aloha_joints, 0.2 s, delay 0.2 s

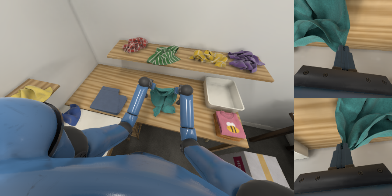R joints -12 20 96 -4 -78 5, 668 -108 963, 61 6 -79, -11 99 -1, 4. L joints -9 20 96 2 -79 -3, 670 116 964, 60 -12 -79, 21 98 1, 2. Torso joints 696. Base. Camera 101 18 1611, 56 14 -82, 24 -97 0
[-0.158, 0.354, 1.678, 0.027, -1.370, -0.058, 0.02, -0.207, 0.351, 1.679, -0.071, -1.368, 0.087, 0.04, 0.696, 0.000, 0.000, 0.000]

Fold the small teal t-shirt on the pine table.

[-0.200, 0.308, 1.858, -0.067, -1.445, -0.237, 0.04, -0.235, 0.304, 1.856, -0.136, -1.440, -0.146, 0.05, 0.696, 0.000, 0.000, 0.000]
